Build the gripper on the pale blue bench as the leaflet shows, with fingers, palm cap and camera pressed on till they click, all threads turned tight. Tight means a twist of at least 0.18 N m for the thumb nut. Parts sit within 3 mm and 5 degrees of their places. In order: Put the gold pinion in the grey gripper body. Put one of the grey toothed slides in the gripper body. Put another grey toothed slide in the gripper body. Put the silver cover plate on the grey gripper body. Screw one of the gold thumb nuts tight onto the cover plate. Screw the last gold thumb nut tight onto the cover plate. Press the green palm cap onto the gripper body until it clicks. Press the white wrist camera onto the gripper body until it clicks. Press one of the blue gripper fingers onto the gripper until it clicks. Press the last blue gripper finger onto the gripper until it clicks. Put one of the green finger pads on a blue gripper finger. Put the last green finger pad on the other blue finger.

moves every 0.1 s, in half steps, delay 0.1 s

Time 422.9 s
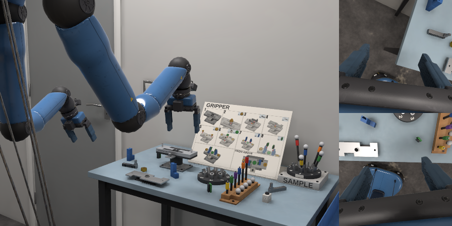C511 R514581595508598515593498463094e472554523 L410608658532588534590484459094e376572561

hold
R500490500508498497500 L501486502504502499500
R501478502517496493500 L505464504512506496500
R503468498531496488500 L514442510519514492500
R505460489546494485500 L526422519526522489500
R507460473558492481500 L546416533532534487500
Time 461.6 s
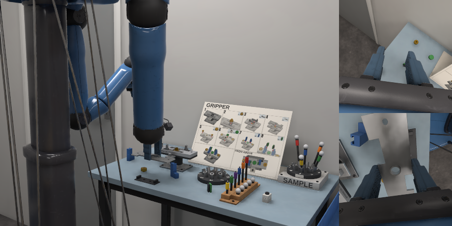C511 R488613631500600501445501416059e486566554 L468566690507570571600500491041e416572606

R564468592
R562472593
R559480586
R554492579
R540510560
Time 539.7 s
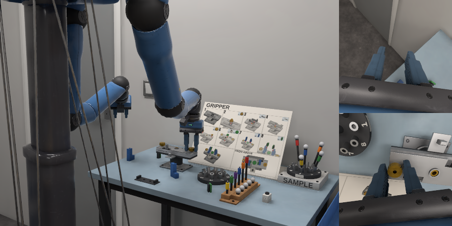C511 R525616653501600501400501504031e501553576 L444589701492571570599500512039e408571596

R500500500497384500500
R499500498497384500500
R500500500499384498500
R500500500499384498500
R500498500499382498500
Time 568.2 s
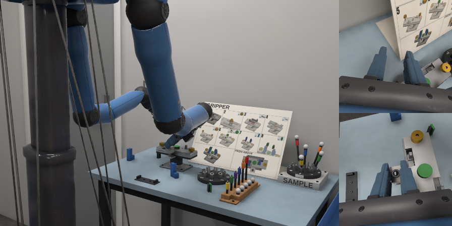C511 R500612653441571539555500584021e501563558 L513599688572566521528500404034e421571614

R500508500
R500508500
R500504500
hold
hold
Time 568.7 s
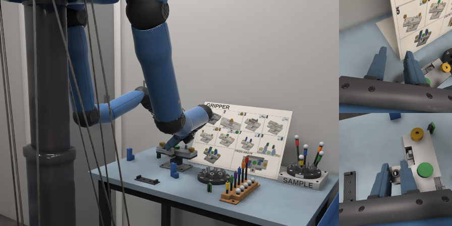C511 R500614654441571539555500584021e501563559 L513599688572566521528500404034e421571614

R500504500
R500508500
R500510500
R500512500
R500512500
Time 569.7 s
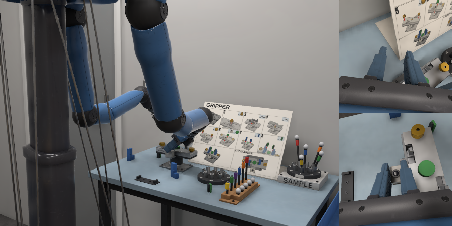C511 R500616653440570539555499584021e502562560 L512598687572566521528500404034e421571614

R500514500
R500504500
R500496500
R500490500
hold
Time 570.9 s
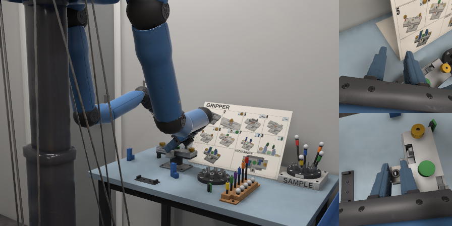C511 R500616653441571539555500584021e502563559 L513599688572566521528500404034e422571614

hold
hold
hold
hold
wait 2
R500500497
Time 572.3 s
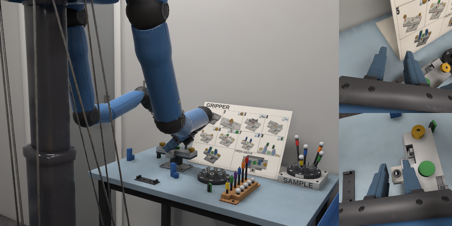C511 R501613652441571539555500583029e502564557 L513599688572566521528500404034e422571614

R532466425500512500500
R531482399500518500500
R527500387498522501500
R522514400498518501500
R517526421500514500500
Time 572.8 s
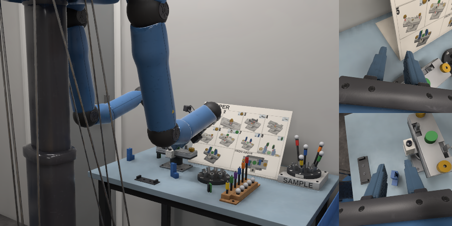C511 R510608628448571548567500574035e493571534 L513598688572566521528500404034e422571614

R512532452500510500500
R505532479
R503520493
hold
hold
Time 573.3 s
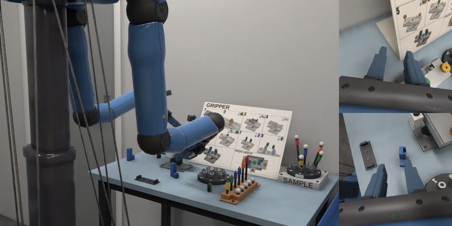C511 R512614620451571551571500570035e490572529 L513599688572566521528500404034e421571614

hold
B499501500
B496505500
B490513500
B483522501
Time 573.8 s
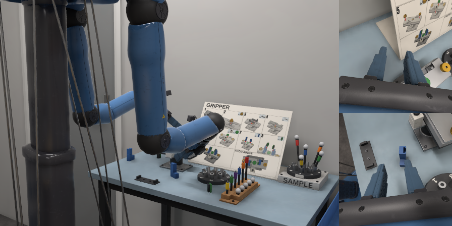C511 R511614620450571551571500570035e487572529 L511599688572567521528500404034e418571614

B479529501
B477532501
B477531500
B479527500
B485520500
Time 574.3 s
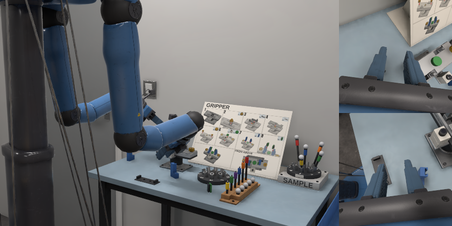C511 R490614624451571550571499570035e467572534 L490598693572566521528499404034e398571619

R508502497 B492511500
hold
hold
hold
hold
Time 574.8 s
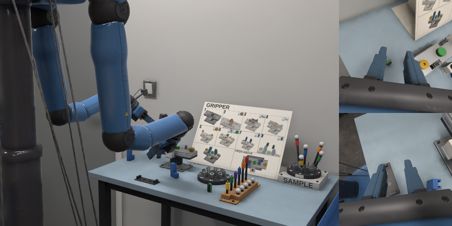C511 R486614625450571550571500570035e463572534 L486599694572566521528500404034e395571619

hold
R514488495500504500500
R541480488500508500500
R573490485500516500500
R595506488500524500500
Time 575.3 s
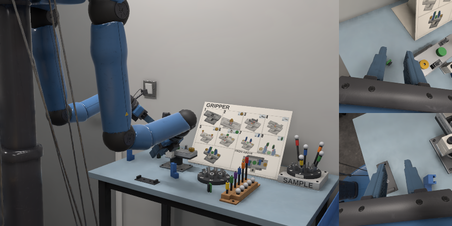C511 R492611624453571553574499567035e465571535 L485598694572566521528499404034e395571619

R591524494500524500500
R573536499500520500500
R542538504499514498500
R515532507499508498500
R501518504
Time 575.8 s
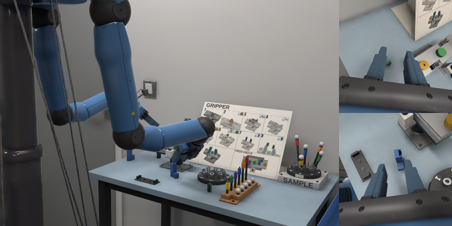C511 R511619623463571560585500553035e471571538 L486599694572566521528500404034e395571619

hold
R502500499
hold
R500500500
hold
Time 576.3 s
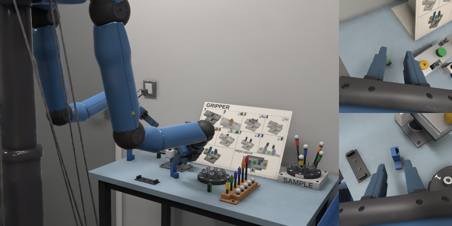C511 R511621623463571560585500552035e471571538 L486599694572566521528500404034e395571619

R496510505
R493528515500498500500
R491542521
R489550525500498500500
R489548523
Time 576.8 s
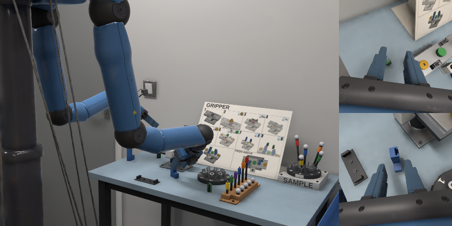C511 R509628627463571560585500553035e473570541 L486599694572566521528500404034e395571619

R490536517
R493522510
R495510503
hold
hold
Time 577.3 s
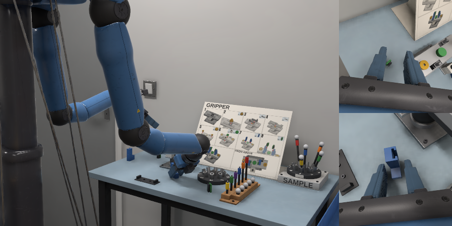C511 R507635631462571560585500553035e474569543 L486599694572566521528500404034e395571619

R500500500500500500473
hold
hold
hold
hold
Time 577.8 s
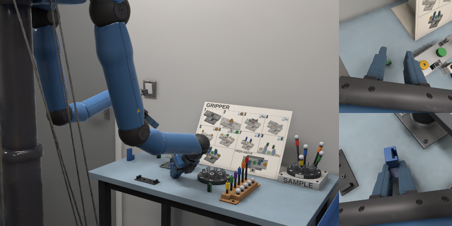C511 R507635631462571560585500553017e474569543 L486599694572566521528500404034e395571619

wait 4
R502498499
hold
R503500500
hold
hold
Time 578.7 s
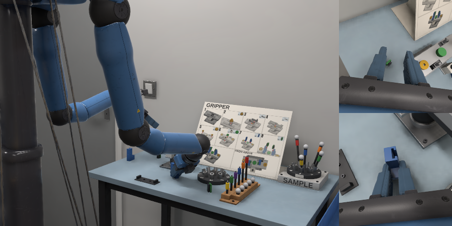C511 R508635631462571560585500553016e474569543 L486599694572566521528500404034e395571619

hold
R500482500504494492500
R500466500509488481500
R500462500514476465500
R501464502518464450500
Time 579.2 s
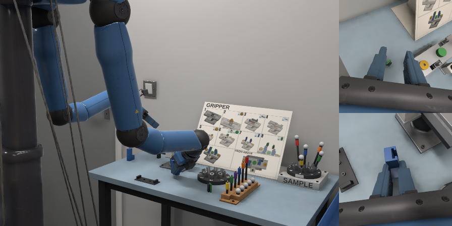C511 R508629631467572561577484561016e471570541 L486599694572566521528500404034e395571619

R502466503520454439500
R503466505519446434500
R502466506518444433500
R503468508515444432500
R501470509513442432500
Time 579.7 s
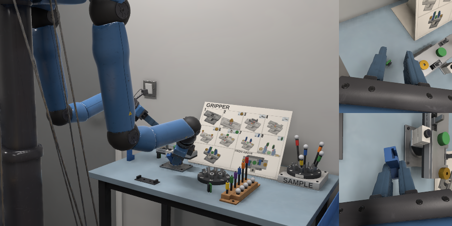C511 R509620632483577562515440578016e465571536 L486599694572566521528500404034e395571619

R501470509510440431500
R500472510508440433500
R499472513505440432500
R499472513502440434500
R498474514499438434500
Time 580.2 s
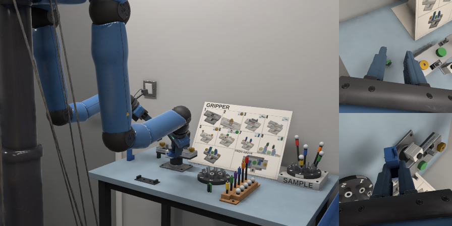C511 R509612635498578562434452558016e463572534 L486599694572566521528500404034e395571619

R497478517499438434500
R497478520497438434500
R497480520495438435500
R495480521493438436500
R495484521491438435500
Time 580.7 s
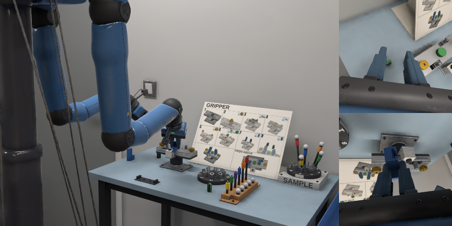C511 R508606640510578562401509505016e462572535 L486599694572566521528500404034e395571619

R495486523489438434500
R494488526488438435500
R494488526485438434500
R494492526483438436500
R493494527481438435500
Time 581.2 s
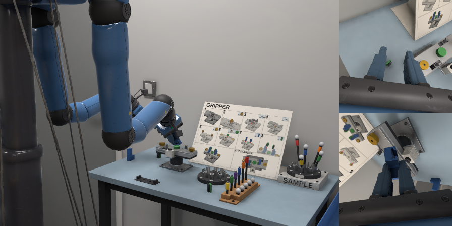C511 R506603647521575562439560449016e463571538 L486599694572566521528500404034e395571619

R491492529479440436500
R491492529477440438500
R491494529476440436500
R492494530476440436500
R491496531475440437500
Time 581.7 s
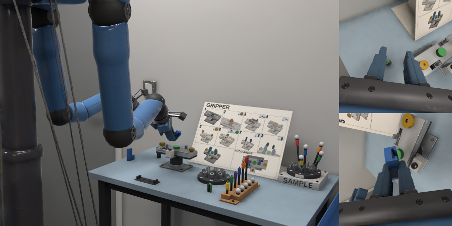C511 R504602656531572562519559422016e463571544 L486599694572566521528500404034e395571619

R490496534473442438500
R490500534470444441500
R489506533469446443500
R493512527473456455500
R494518519478468466500
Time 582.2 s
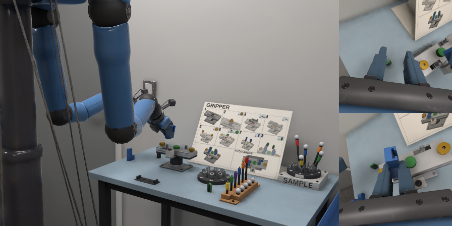C511 R501603665538570560577512438016e463569551 L486599694572566521528500404034e395571619

R497522510486480480500
R497524502493492493500
R500514500
hold
hold
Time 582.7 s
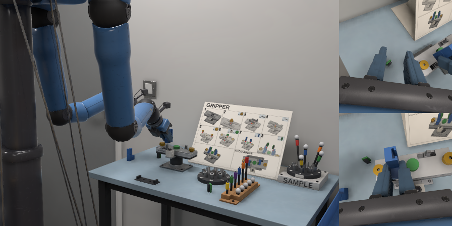C511 R501608666539571559583500445016e463569553 L486599694572566521528500404034e395571619

hold
R499504498499500498500
R499508498
R497508500
R500508500
R500508500
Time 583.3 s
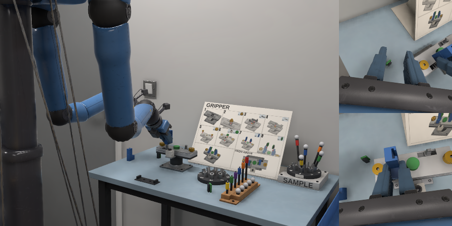C511 R501610666540571559583499445016e463569553 L486599694572566521528500404034e395571619

R500508500
hold
hold
hold
R500506500
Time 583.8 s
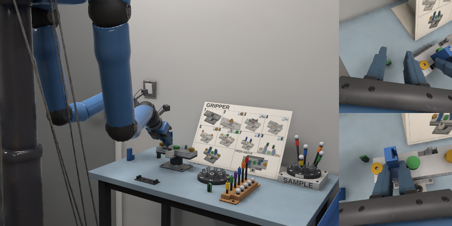C511 R501611666540571559583499445016e463569553 L486599694572566521528500404034e395571619

R500512500
R500512500
R500512500
R500512500
R499516498
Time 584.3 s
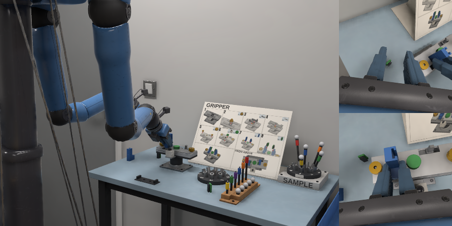C511 R501613666540570559583499445016e463568553 L486598694572566521528500404034e395571619

R499522498
R500526497
R500526497
hold
R499516498
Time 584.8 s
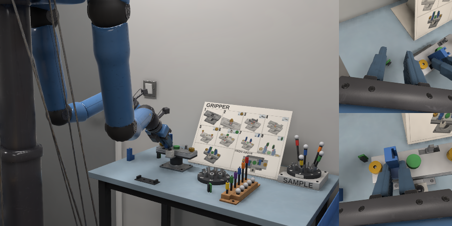C511 R501613666540569560583499445016e463568553 L486598693572566521528500404034e395571619

R499506498
R499498498
R499492498
hold
R500492500
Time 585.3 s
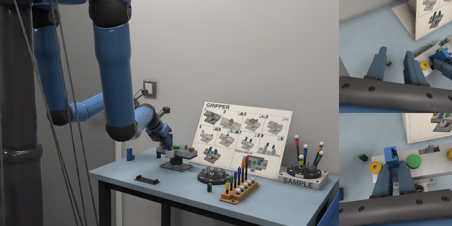C511 R501613666539571559583500445016e463569553 L486599694572566521528499404034e395571619

hold
hold
R499496498
R499500498499498498510
R499502498499498498508
hold
